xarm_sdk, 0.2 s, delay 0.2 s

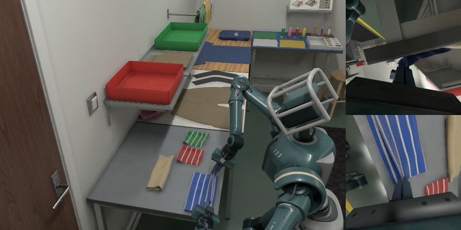R 381 -98 41, 44 6 -90, 90 -3 43, 2. L 386 116 28, 9 -95 -29, 90 -5 44, 2. Base. Camera 261 1128 1095, 22 -83 -51, -97 -24 -3
right.set_servo_cartesian([381.3, -97.9, 40.7, 154.2, -3.9, 90.0])
right.set_gripper_position(15)
left.set_servo_cartesian([385.6, 116.3, 28.4, 123.2, 58.4, 34.3])
left.set_gripper_position(15)
base.move(0.0, 0.0, 0.0)

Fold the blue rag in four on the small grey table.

right.set_servo_cartesian([376.6, -98.6, 32.0, 154.1, -3.9, 90.0])
right.set_gripper_position(2)
left.set_servo_cartesian([382.3, 115.7, 22.7, 123.1, 58.3, 34.2])
left.set_gripper_position(0)
base.move(0.1, -0.2, 0.0)
